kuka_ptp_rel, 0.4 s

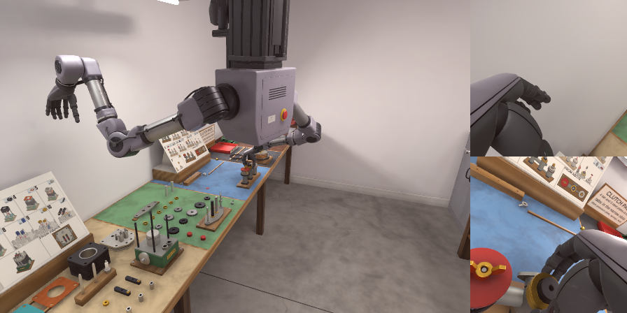R joints -27 46 102 28 -37 23, 366 -498 926, 0 0 -100, 100 -10 0, 44, tips 15 14 124, 23 73 125, 5 73 125, -11 40 66, -27 37 59. L joints 56 27 95 28 -114 3, 593 424 1370, 0 0 -100, -100 0 0, 96, tips 15 12 123, 26 -105 124, 5 -106 125, -16 -106 122, -40 -102 103. Torso joints 789. Base. Camera -589 918 1618, 56 -75 -35, -80 -60 0

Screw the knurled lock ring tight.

R: PTP_REL {A1 3.59, A2 -9.00, A3 0.41, A4 -21.88, A5 -13.32, A6 27.75}
R: GRIP(24.3)
R: SET_thumb({thumb_x 2.3, thumb_y 27.2, thumb_z -7.5})
R: SET_index({index_x -1.4, index_y -15.1, index_z -3.4})
R: SET_middle({middle_x 0.0, middle_y -12.6, middle_z -4.4})
R: SET_ring({ring_x 0.1, ring_y -0.1, ring_z -4.7})
R: SET_little({little_x 0.2, little_y 0.1, little_z -3.5})
